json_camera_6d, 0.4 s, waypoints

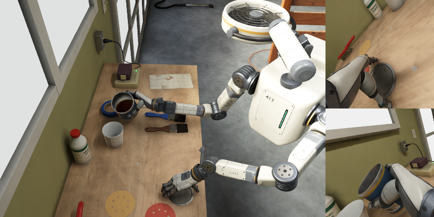R -187 -14 1401, -90 44 3, -41 -86 32, 96, tips 15 -10 123, 20 109 121, 4 107 126, -12 108 122, -28 106 101. L 76 352 1222, -2 77 64, 100 2 0, 96, tips 14 24 116, 21 -117 119, 4 -118 118, -13 -119 114, -27 -110 98. Camera 1119, 0 -71 -70
{"right": {"position": [-0.187, -0.014, 1.401], "rotation": [-0.160, -0.276, -0.948, -0.406, -0.857, 0.318], "gripper": 0.096, "thumb": [0.015, -0.010, 0.123], "index": [0.020, 0.109, 0.121], "middle": [0.004, 0.107, 0.126], "ring": [-0.012, 0.108, 0.122], "little": [-0.028, 0.106, 0.101]}, "left": {"position": [0.076, 0.352, 1.222], "rotation": [0.012, -0.639, 0.769, 1.000, 0.020, 0.000], "gripper": 0.096, "thumb": [0.014, 0.024, 0.116], "index": [0.021, -0.117, 0.119], "middle": [0.004, -0.118, 0.118], "ring": [-0.013, -0.119, 0.114], "little": [-0.027, -0.110, 0.098]}}

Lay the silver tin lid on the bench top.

{"right": {"position": [-0.206, -0.014, 1.394], "rotation": [-0.229, -0.082, -0.970, -0.385, -0.908, 0.167], "gripper": 0.088, "thumb": [0.013, 0.013, 0.125], "index": [0.021, 0.096, 0.125], "middle": [0.004, 0.090, 0.127], "ring": [-0.011, 0.098, 0.124], "little": [-0.028, 0.106, 0.101]}, "left": {"position": [0.077, 0.352, 1.222], "rotation": [0.012, -0.639, 0.769, 1.000, 0.020, 0.001], "gripper": 0.096, "thumb": [0.015, 0.024, 0.116], "index": [0.021, -0.121, 0.115], "middle": [0.004, -0.119, 0.118], "ring": [-0.013, -0.119, 0.114], "little": [-0.028, -0.115, 0.094]}}
